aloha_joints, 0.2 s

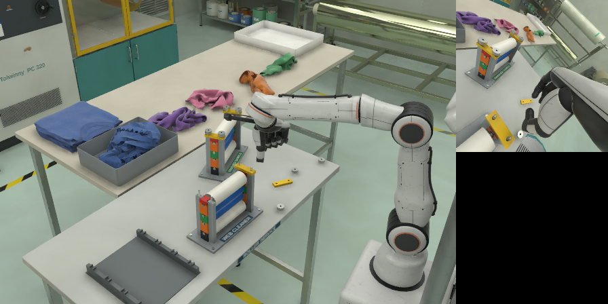R joints -11 3 96 -68 97 63, 574 -34 194, -1 -2 -100, 26 -97 1, 17, tips 24 39 155, 25 94 157, 8 61 105, -14 57 94, -30 55 85. Torso joints 388. Base. Camera -46 1205 1103, 44 -71 -54, -85 -53 0
[-0.198, 0.051, 1.676, -1.183, 1.698, 1.092, 0.13, 0.024, 0.039, 0.155, 0.025, 0.094, 0.157, 0.008, 0.061, 0.105, -0.014, 0.057, 0.094, -0.030, 0.055, 0.085, 0.388, 0.000, 0.000, 0.000]

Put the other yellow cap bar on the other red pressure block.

[-0.090, -0.065, 1.907, -1.060, 1.329, 1.070, 0.13, 0.024, 0.039, 0.155, 0.025, 0.094, 0.157, 0.008, 0.062, 0.105, -0.014, 0.057, 0.094, -0.030, 0.056, 0.084, 0.387, 0.000, 0.000, 0.000]
